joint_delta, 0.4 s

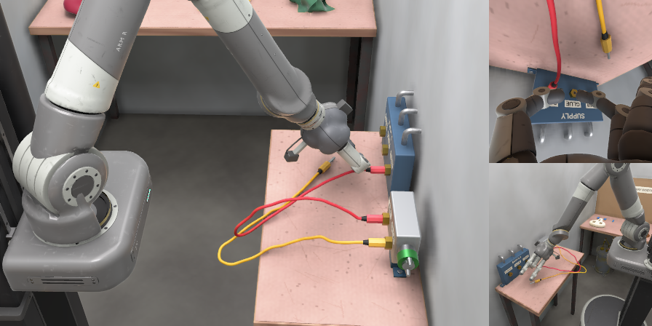R joints -47 28 -17 126 -11 -15 -57, 576 306 87, 56 29 -78, -39 92 6, 18, tips 0 -22 157, 30 123 159, 0 20 160, -30 123 159. Torso joints 774. Camera 422 -754 969, -6 76 -65, 100 5 -4

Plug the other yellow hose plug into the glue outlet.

R682486683514294491512501t500500500i500502498m500500500r500502497
